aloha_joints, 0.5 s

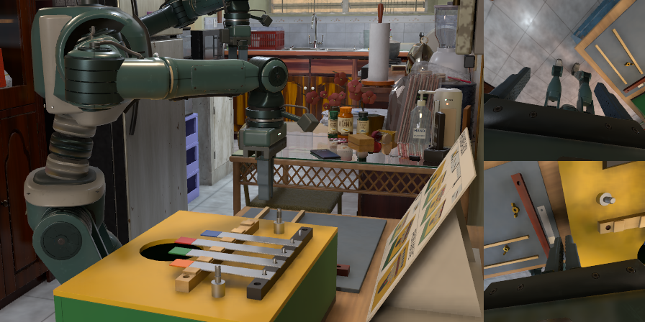R joints 107 97 -110 119 -94 88 54, 318 -447 187, 0 -1 -100, -53 -85 1, 6. L joints 110 39 -88 110 -70 98 -108, 395 133 349, 0 0 -100, 0 -100 0, 110. Torso joints 444. Base. Camera 36 -1523 498, 21 95 -22, 98 -22 -1
[1.924, 0.683, -1.538, 1.917, -1.225, 1.714, -1.877, 1.00, 1.862, 1.697, -1.921, 2.071, -1.638, 1.540, 0.944, 0.05, 0.444, 0.000, 0.000, 0.000]

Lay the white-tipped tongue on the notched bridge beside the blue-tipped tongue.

[1.924, 0.684, -1.538, 1.917, -1.224, 1.714, -1.877, 1.00, 1.627, 1.431, -2.070, 2.050, -1.780, 1.176, 1.212, 0.07, 0.444, 0.000, 0.000, 0.000]
